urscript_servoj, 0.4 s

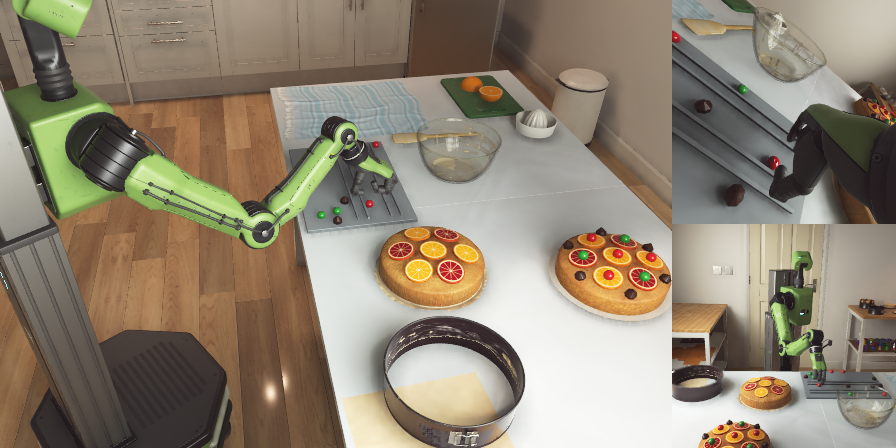R joints 41 15 86 -97 20, 638 -295 41, -6 3 -100, 89 -45 -7, 26, tips 16 18 106, 16 75 108, 6 43 75, -10 40 67. Torso joints 537. Base. Camera -259 -1182 907, 52 60 -61, 75 -66 0
servoj([0.7159, 0.2546, 1.5092, -1.6896, 0.3522])
rq_move(187)
set_thumb([0.016, 0.018, 0.106])
set_index([0.016, 0.075, 0.108])
set_middle([0.006, 0.043, 0.075])
set_ring([-0.010, 0.040, 0.067])
set_torso([0.537])
set_base([0.000, 0.000, 0.0000])

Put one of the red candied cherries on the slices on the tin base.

servoj([0.7019, 0.2517, 1.5029, -1.6717, 0.3516])
rq_move(196)
set_thumb([0.017, 0.022, 0.106])
set_index([0.017, 0.071, 0.108])
set_middle([0.006, 0.043, 0.074])
set_base([0.000, 0.000, -0.0002])
